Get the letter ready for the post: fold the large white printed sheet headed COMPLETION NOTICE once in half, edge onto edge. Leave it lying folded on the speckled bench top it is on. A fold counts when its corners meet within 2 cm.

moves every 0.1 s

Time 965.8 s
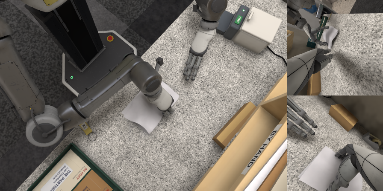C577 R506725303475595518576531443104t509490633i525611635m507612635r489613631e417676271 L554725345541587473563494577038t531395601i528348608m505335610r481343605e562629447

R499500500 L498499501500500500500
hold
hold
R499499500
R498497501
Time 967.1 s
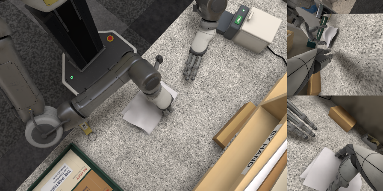C577 R505722304475595518576531443104t509490633i525611635m506613635r489613631e417675270 L553725345541587473563495578038t531395601i528348608m505335610r481343605e562629447

R498494500
R498494500
R499494500
R499493500
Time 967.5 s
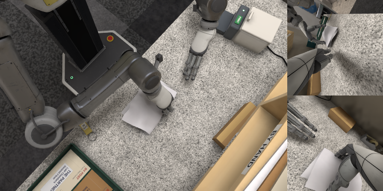C577 R505719304475595518576531443104t509490633i525611635m506613635r489613631e418674270 L553725345541587473563495578038t531395601i528348608m505335610r481343605e562629447

R499492500
R498492500
R498492501
R498491501
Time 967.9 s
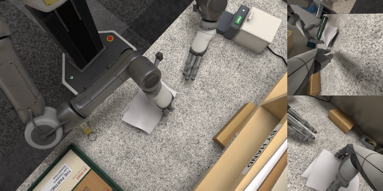C577 R505716304475595518576531443104t509490633i525611635m506613635r489613631e418673269 L553725345541587473563495578038t531395601i528348608m505335610r481343605e562629447

R497489501499500499500e502494496
R495488500498500498500
R494486500498500497500
R493485500498500497500
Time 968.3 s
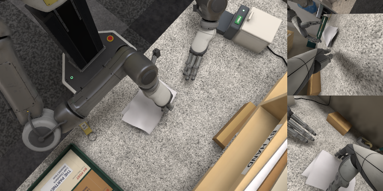C577 R503711304479596516577527442104t509490633i525611635m506613635r489613631e418672268 L554725345541587473563495578038t531395601i528348608m505335610r481343605e562629447

R494489500
hold
R499499500
hold
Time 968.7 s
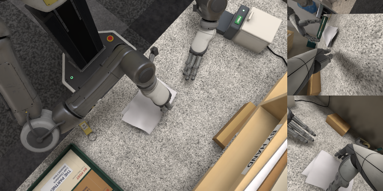C577 R503709304479597515577526442104t509490633i525611635m506613635r489613631e417671267 L553725345541587473563495578038t531395601i528348608m505335610r481343605e562629447

R498500498
R492502490501500501500
R486504481
R485505478502500502500
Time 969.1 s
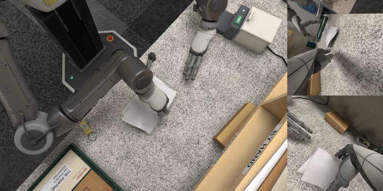C577 R499711299478596516577527442104t509490633i525611635m506613635r489613631e413670265 L554725345541587473563495578038t531395601i528348608m505335610r481343605e562629447

R486506480502500502500
R491507487501500502500
R496507492
R499508496500500501500
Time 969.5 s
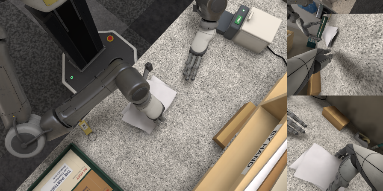C577 R496714293475595518576530443104t509490633i525611635m506613635r489613631e408670263 L553725345541587473563495578038t531395601i528348608m505335610r481343605e562629447

R499509498
R499510499
R499510499
R499510499
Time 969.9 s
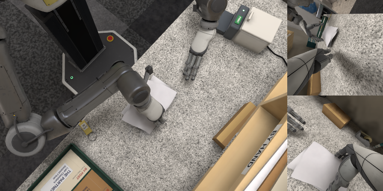C577 R497718293475595518576531443104t509490633i525611635m506613635r489613631e407671264 L553725345541587473563495578038t531395601i528348608m505335610r481343605e562629447

R500509499
R500507499
R500506500
R500505500
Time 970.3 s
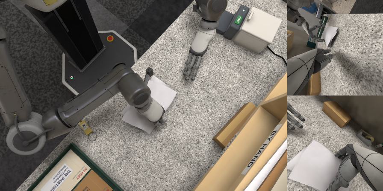C577 R497721292475595518576531443104t509490633i525611635m506613635r489613631e407672265 L553725345541587473563495578038t531395601i528348608m505335610r481343605e562629447

R499505500e501499499
R499504500
R499503499
R500502500
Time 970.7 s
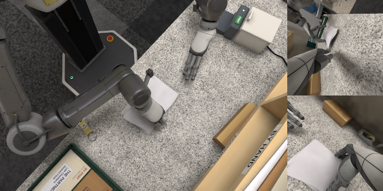C577 R497723292475595518576531443104t509490633i525611635m506613635r489613631e407672265 L553725345541587473563495578038t531395601i528348608m505335610r481343605e562629447

hold
hold
hold
hold
R499500500
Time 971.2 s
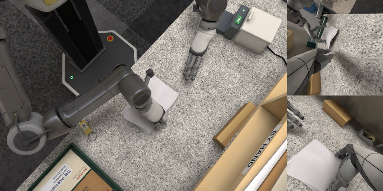C577 R497724292475595518576531443104t509490633i525611635m506613635r489613631e407672265 L553725345541587473563495578038t531395601i528348608m505335610r481343605e562629447

R499501499
R499502500
R499503500
R499503500
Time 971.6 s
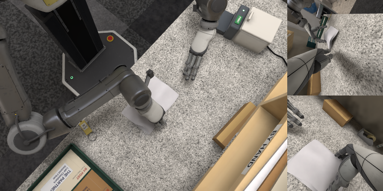C577 R498725292475595518576531443104t509490633i525611635m506613635r489613631e407673265 L553725345541587473563495578038t531395601i528348608m505335610r481343605e562629447

R499502499
hold
R499500500
hold
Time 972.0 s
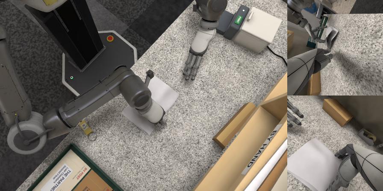C577 R498725292475595518576531443104t509490633i525611635m506612635r489613631e407673266 L553725345541587473563495578038t531395601i528348608m505335610r481343605e562629447

hold
hold
hold
hold
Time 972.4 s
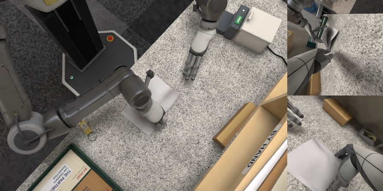C577 R498725292475595518576531443104t509490633i525611635m506612635r489613631e407673266 L553725345541587473563495578038t531395601i528348608m505335610r481343605e562629447

Rm500501500
hold
R499498500
R499497500
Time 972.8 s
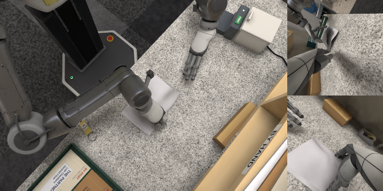C577 R498725292475595518576531443104t509490633i525611635m506613635r489613631e407673266 L553725345541587473563495578038t531395601i528348608m505335610r481343605e562629447

R498497501
R498497501
R498497501
R499496501
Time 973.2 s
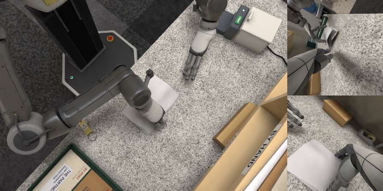C577 R497724292475595518576531443104t509490633i525611635m506613635r489613631e407673265 L553725345541587473563495578038t531395601i528348608m505335610r481343605e562629447

hold
R499497500
hold
hold
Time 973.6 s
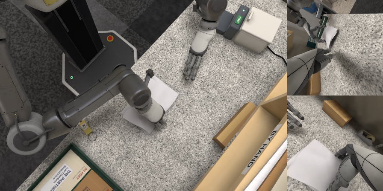C577 R497723292475595518576531443104t509490633i525611635m506613635r489613631e407672265 L553725345541587473563495578038t531395601i528348608m505335610r481343605e562629447

hold
hold
R498494501
R498489501
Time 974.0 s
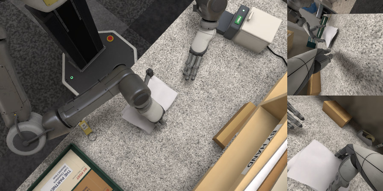C577 R497722292475595518576531443104t509490633i525611635m506613635r489613631e407672265 L553725345541587473563495578038t531395601i528348608m505335610r481343605e562629447

R498487499
R498488499
R497490498
R496492497
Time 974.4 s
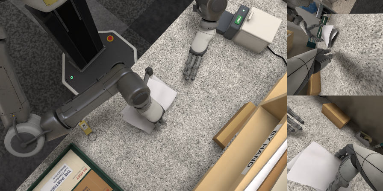C577 R497718292475595518576531443104t509490633i525611635m506613635r489613631e407670264 L553725345541587473563495578038t531395601i528348608m505335610r481343605e562629447

R495493494
R493494491
R491496488
R491497487
